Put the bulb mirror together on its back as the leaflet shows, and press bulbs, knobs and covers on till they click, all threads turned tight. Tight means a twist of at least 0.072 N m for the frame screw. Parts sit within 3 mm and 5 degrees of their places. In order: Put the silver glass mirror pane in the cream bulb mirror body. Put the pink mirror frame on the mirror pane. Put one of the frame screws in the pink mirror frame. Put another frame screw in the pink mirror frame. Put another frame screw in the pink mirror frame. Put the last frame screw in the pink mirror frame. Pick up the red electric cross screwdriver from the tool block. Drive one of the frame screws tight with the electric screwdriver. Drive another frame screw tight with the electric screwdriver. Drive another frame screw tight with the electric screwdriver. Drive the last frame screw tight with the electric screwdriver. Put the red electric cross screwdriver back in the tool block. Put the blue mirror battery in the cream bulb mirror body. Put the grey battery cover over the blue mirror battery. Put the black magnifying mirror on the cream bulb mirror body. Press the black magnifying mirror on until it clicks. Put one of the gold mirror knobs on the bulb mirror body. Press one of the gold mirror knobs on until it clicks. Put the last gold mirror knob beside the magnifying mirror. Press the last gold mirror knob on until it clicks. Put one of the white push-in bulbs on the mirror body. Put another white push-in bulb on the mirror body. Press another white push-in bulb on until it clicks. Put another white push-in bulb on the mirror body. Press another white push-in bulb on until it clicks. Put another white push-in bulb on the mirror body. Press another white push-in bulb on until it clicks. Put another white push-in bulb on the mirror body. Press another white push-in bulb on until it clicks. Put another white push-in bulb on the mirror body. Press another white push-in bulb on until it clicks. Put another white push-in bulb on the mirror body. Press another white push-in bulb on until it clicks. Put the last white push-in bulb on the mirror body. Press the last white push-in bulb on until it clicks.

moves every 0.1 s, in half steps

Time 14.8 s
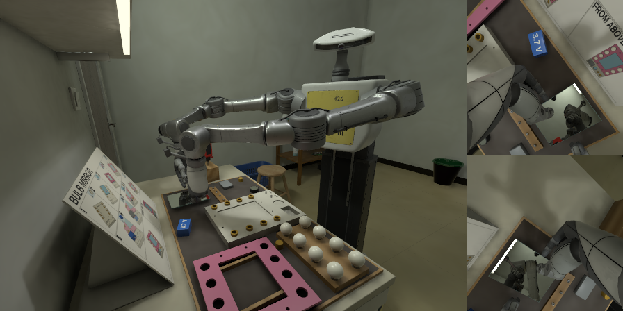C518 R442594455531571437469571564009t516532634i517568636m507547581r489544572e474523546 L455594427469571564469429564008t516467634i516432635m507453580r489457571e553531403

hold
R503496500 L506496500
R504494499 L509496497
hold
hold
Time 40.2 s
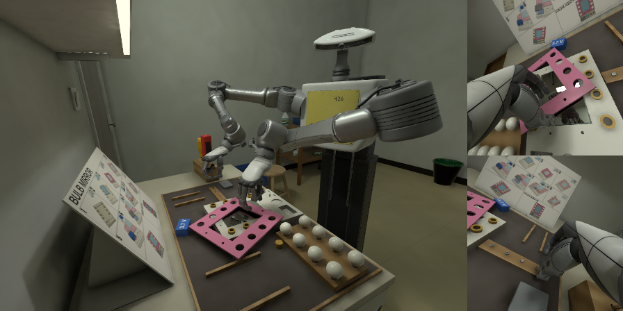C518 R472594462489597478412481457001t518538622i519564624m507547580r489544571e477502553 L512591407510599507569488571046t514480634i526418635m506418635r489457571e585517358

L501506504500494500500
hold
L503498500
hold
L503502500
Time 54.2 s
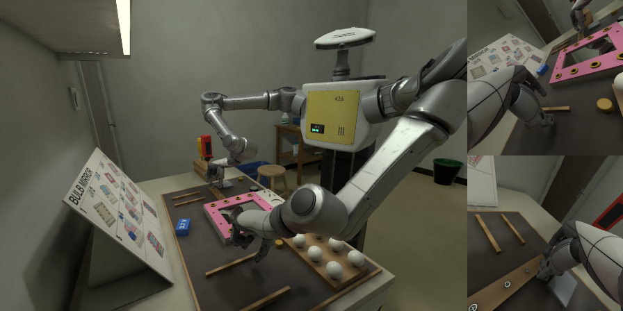C518 R472602462475597498419480554001t518538622i519564624m507547580r489544571e472517514 L504597358479597515580526446027t514479634i516419635m507453580r489457571e601501350

R499516499e502496482
R501512501e500498486
R501506501
hold
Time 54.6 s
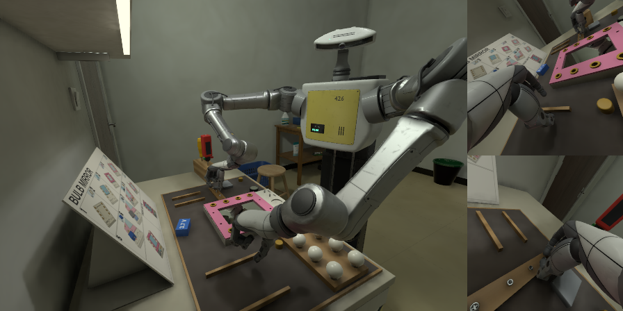C518 R472604462475597498419480555001t518538622i519564624m507547580r489544571e472516512 L504597358479597515580526446027t514479634i516419635m507453580r489457571e601501350

hold
Rt500501500i500498500
Rt501504500i501495500
hold
Rt500504501i500495500
Rt500501500i500498499
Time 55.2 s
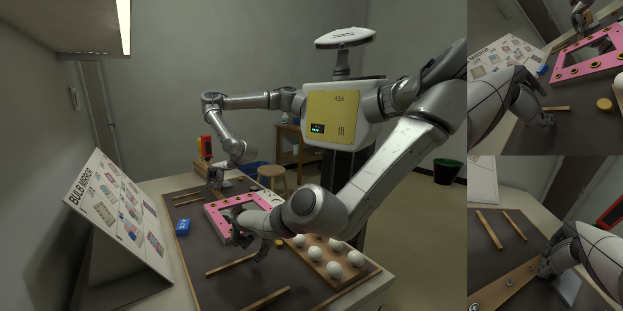C518 R471604462475597498419480555000t518541622i520561624m507547580r489544571e472516512 L504597358479597515580526446027t514479634i516419635m507453580r489457571e601501350

R501500501t500501499i500497498m500500498r500500498
Rm500500497r500500497
R501500501505500506500m500500497r500500497e504494472
R503498500509500513500i500499499m500500497r500500497e509486448 Le490504504
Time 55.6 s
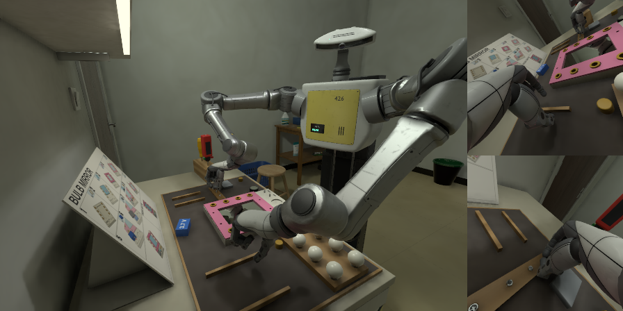C518 R471604462475597499419480555000t518541622i519560623m507547578r489544569e472515510 L504597358479597515580526446027t514479634i516419635m507453580r489457571e601501350

R504498499512500519500e515484431
R506496497512500519500m500500498e516488433
R504492499511500517500i500499500e516488441
R503490500509500513500e516486450
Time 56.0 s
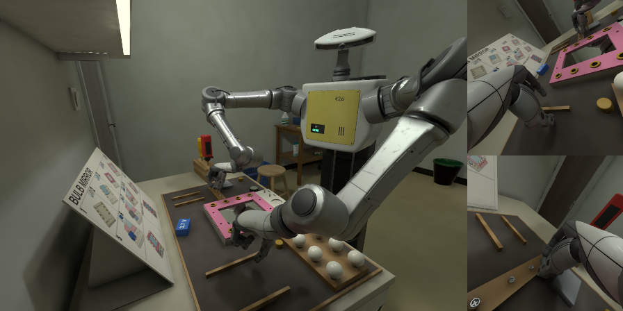C518 R472604462464593506422466552000t518542621i519560623m507547575r489544567e475512498 L504597358479597515580526446027t514479634i516419635m507453580r489457571e601501350

R501484501505500509500e512484466
R501472501e508472485
R501456499e509456489
R502448493e515438481
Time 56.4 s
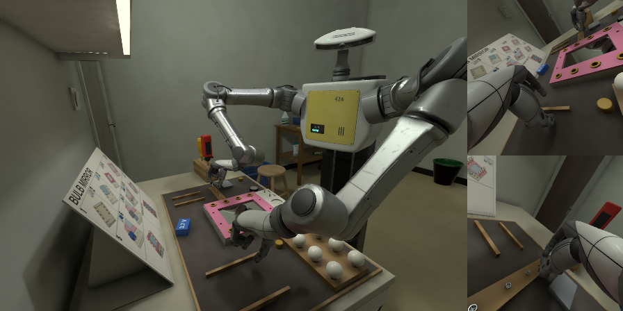C518 R471598462459591509424460551000t518542621i519560623m507547575r489544567e477505494 L504597358479597515580526446027t514479634i516419635m507453580r489457571e601501350

R507454472501490499500r500501499e524432464
R512466451501478499500e527444458
R515478440501472499500e524466461 L501500501
R515488437500472497500t499501500
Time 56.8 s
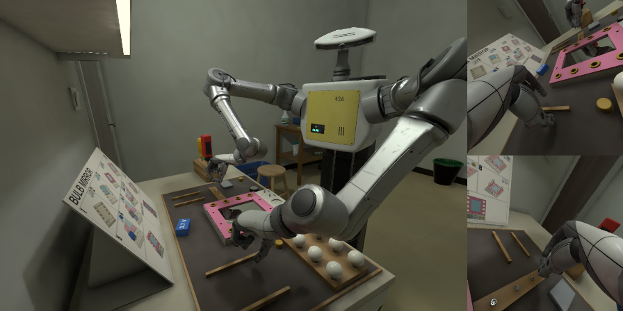C518 R473591453459591505418460541000t518542621i519560623m507547575r489545566e482494486 L504597358479597515580526446027t514479634i516419635m507453580r489457571e601501350

R513494438500472497500t499501500
R513498438499472499500t499501500
R515498437499470499500t499501500
R515498437499470499500t499501500i500498500
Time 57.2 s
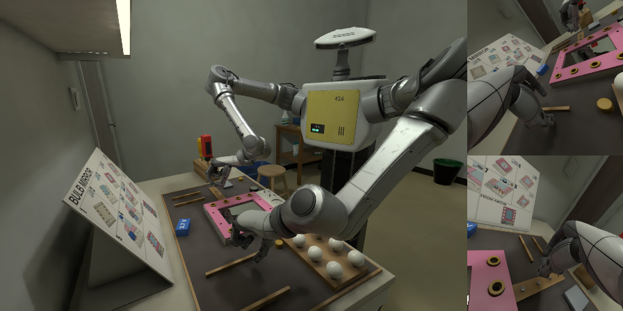C518 R476591439460592497411462523000t518542622i519560623m507547575r489545566e485492481 L504597358479597515580526446027t514479634i516419635m507453580r489457571e601501350

R515496437499470499500t499501500
R515496437499472499500t500501500i500498499
R513498438497472497500t500502500i500497499
R513500438497470497500
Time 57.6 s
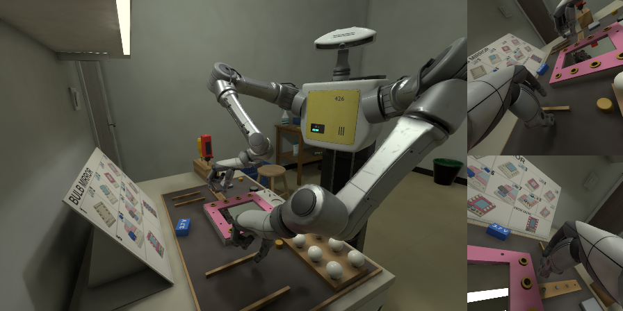C518 R478591427462592490407463507000t518542622i519559624m507547575r489545566e488491476 L504597358479597515580526446027t514479634i516419635m507453580r489457571e601501350

R512498437499470499500
R512496437499470499500t500502499
R512498437499470499500t500503499
R513498438497470497500
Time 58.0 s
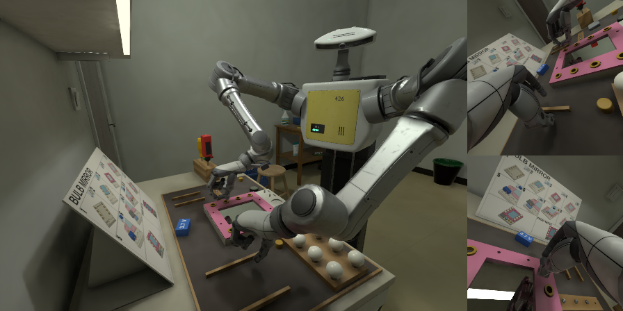C518 R481591411467592481408464485000t518542622i519559624m507547575r489545566e491490473 L504597358479597515580526446027t514479634i516419635m507453580r489457571e601501350

R513498438497472497500
R513500438499470499500
R512506437499470499500
R510512441497472497500
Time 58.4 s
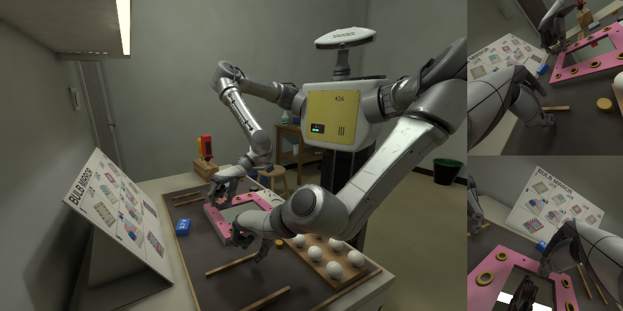C518 R484591397473593475413465466000t518543622i519559624m507547575r489545566e492490471 L504597358479597515580526446027t514479634i516419635m507453580r489457571e601501350

R509522456497482497500
R505526473499492499500
R503518489
R501506499
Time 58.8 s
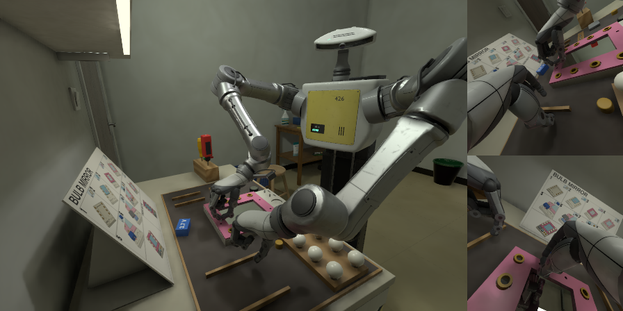C518 R485596390476593473415466459000t518543622i519559624m507547575r489545566e493495468 L504597358479597515580526446027t514479634i516419635m507453580r489457571e601501350

hold
hold
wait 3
R498498504
hold
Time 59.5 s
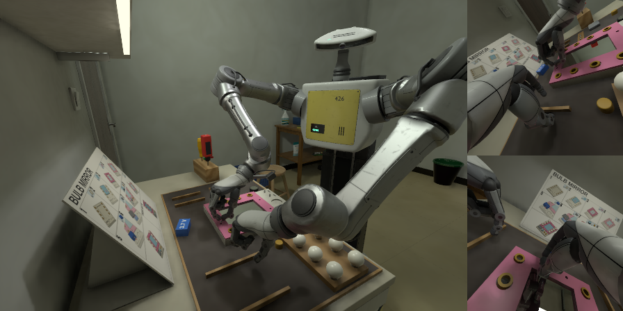C518 R485596390476593472415466459000t518543622i519559624m507547575r489545566e493495468 L504597358479597515580526446027t514479634i516419635m507453580r489457571e601501350

hold
hold
R500500500
R499502499
R500502500
